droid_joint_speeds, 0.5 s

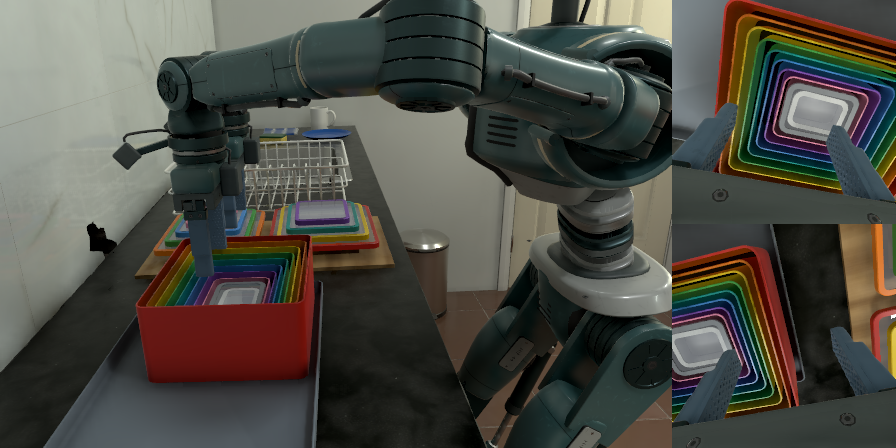R joints 99 -1 -97 56 -78 89 58, 535 40 152, 0 0 -100, -2 -100 0, 79. L joints 110 34 -112 79 -72 83 40, 540 209 152, -1 0 -100, -2 -100 0, 78. Torso joints 396. Base. Camera 394 864 415, -2 -94 -33, -100 3 -3

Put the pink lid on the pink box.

[0.00, 0.38, -0.01, -0.05, -0.03, 0.04, -0.45, 0.28, -0.13, -0.55, 0.09, -0.60, 0.06, 0.07, 0.02, 0.29, 0.000, 0.000, 0.000, 0.000]
